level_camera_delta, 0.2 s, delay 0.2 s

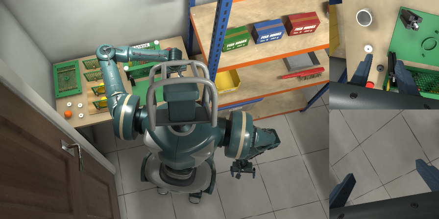R 382 1771 303, 19 92 -33, -96 24 12, 110. L -19 1278 738, -4 99 16, -98 -1 -19, 42. Base. Camera 2205, -5 92 39, 100 5 0

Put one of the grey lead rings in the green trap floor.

R500500500 L522516602487504497500 B500500500
